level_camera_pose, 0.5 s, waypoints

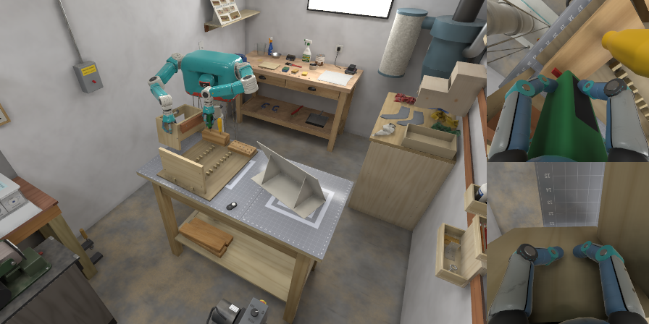R -485 1009 1557, -1 100 -7, 24 -7 -97, 21, tips 0 -17 121, 18 0 122, 0 18 123, -19 0 122. L -236 1000 1666, -3 100 -1, 88 2 -48, 35, tips 0 25 121, 25 0 122, 0 -23 121, -23 0 121. Base. Camera 2123, 0 63 77, 100 0 0
R379752639499600493524493403021t500500500i500500500m500500500r500500500 L441750666497600499588502452035t500500500i500500500m500500500r500500500 B500500500

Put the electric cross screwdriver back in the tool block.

R379752639500600494524494403006t501531473i460494457m505469480r535491474 L441750667497600499588502452020t500469479i458500467m500540469r540500468
